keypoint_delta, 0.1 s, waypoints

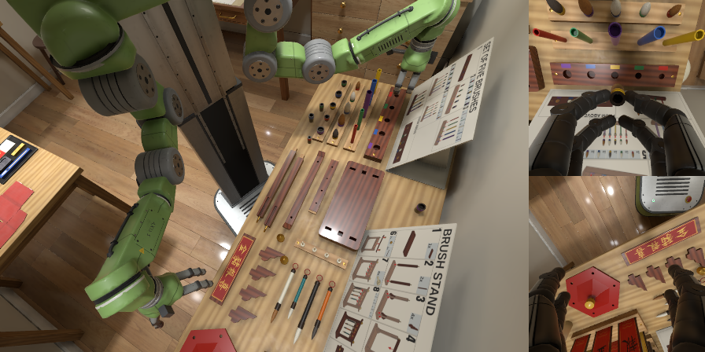R -315 689 49, 0 100 0, 79 0 61, 126, tips 18 -74 147, 18 74 147, -18 74 147, -18 -74 147. L 364 683 675, 0 100 1, 46 -1 89, 16, tips 18 16 147, 18 -15 147, -18 -8 145, -18 10 145. Base. Camera 866, -13 87 48, 99 15 0

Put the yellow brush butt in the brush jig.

R500499502499500499499500499i500500500m500500500r500500500 L500500501493500486507500513t500496499i500507498m500500500r500500500 B517500499
